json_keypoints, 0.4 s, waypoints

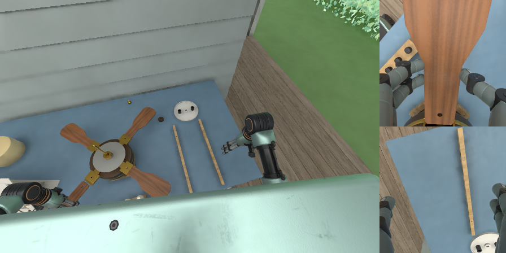R 358 -270 247, 0 0 -100, 0 100 0, 126, tips 0 -75 146, 12 74 147, -12 74 147. L 222 545 143, -4 2 -100, 58 81 -1, 43, tips 0 30 145, 12 -30 146, -12 -30 146. Base. Camera 118 -5 917, 50 -5 -87, -10 -99 0
{"right": {"points": [358.0, -269.5, 366.7, 357.8, -342.7, 246.7, 357.8, -196.6, 246.6], "thumb": [0.0, -74.9, 145.6], "index": [11.5, 73.7, 146.7], "middle": [-11.5, 73.7, 146.7]}, "left": {"points": [227.2, 543.1, 262.9, 240.5, 570.7, 142.6, 203.9, 519.6, 143.3], "thumb": [0.0, 29.9, 144.8], "index": [11.5, -30.1, 146.4], "middle": [-11.5, -30.1, 146.1]}, "base": [0.0, 0.0, 0.000]}

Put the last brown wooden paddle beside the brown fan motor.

{"right": {"points": [358.0, -269.5, 366.7, 357.8, -342.6, 246.8, 357.8, -196.5, 246.7], "index": [11.5, 73.6, 146.8], "middle": [-11.5, 73.6, 146.8]}, "left": {"points": [234.4, 538.3, 256.2, 243.3, 560.1, 136.1, 215.3, 521.0, 136.5], "thumb": [0.0, 4.8, 136.7], "index": [11.5, -9.1, 140.4], "middle": [-11.5, -10.2, 141.1]}, "base": [0.1, -0.2, 0.000]}
